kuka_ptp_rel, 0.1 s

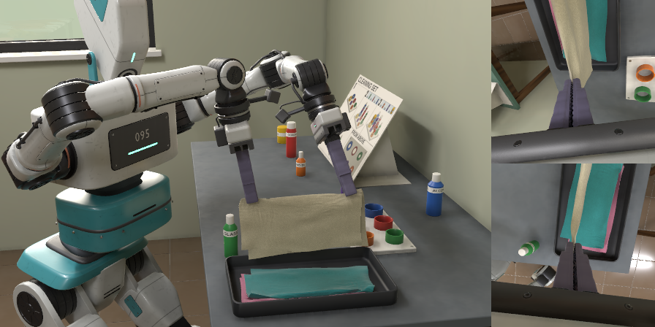R joints 123 19 -99 88 -64 85 29, 467 -28 195, 14 11 -98, 62 -78 0, 2. L joints 117 28 -101 80 -82 70 -89, 627 103 195, 46 -19 -87, -51 74 -43, 2. Torso joints 215. Base. Camera 1102 -1002 654, -52 79 -32, 84 55 -2

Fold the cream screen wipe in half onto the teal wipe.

R: PTP_REL {A1 -0.10, A2 0.07, A3 -0.05, A4 0.17, A5 -0.11, A6 -0.14, A7 0.08}
R: GRIP(0.0)
L: PTP_REL {A1 -0.11, A2 -0.01, A3 -0.06, A4 0.03, A5 -0.10, A6 -0.12, A7 0.04}
L: GRIP(0.8)
